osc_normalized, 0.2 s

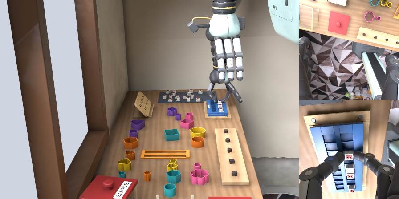R 253 -386 44, 0 1 -100, -99 16 1, 15, tips 0 -17 144, 23 90 139, 0 16 146, -23 91 139. L 417 357 409, 0 0 -100, 0 -100 0, 126, tips 0 76 145, 23 -74 147, 0 -74 147, -23 -74 147. Base. Camera 688 1465 726, -6 -94 -33, -100 8 -5

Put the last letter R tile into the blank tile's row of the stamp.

[0.000, 0.000, 0.000, 0.000, 0.000, 0.000, 0.70, 0.000, -0.012, 0.004, 0.000, 0.000, 0.000, 0.000, 0.000, 0.000, 0.000, 0.000, 0.000, 0.000, 0.000, 0.000, 0.000, 0.000, 0.000, -1.00, 0.000, 0.000, 0.000, 0.000, 0.000, 0.000, 0.000, 0.000, 0.000, 0.000, 0.000, 0.000, 0.000, 0.000, 0.000]
